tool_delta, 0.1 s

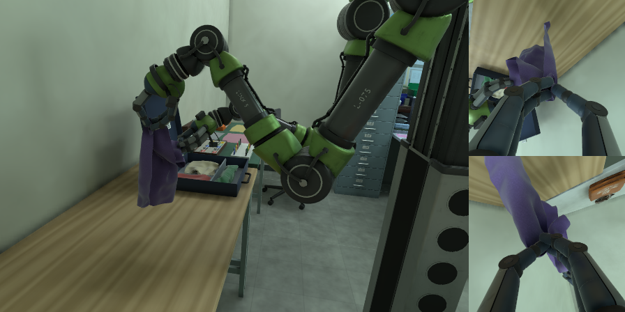R -146 252 842, -51 40 -76, 78 -14 -60, 0, tips 0 -4 145, 12 -3 145, -12 5 148. L -193 158 720, -34 88 32, -90 -21 -38, 0, tips 0 16 143, 12 1 145, -12 2 144. Base. Camera 1356, 1 31 95, 100 -5 0

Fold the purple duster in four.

R500500500t500529480i500480486m500471483 L500500500t500475487i500519489m500517489 B500500500
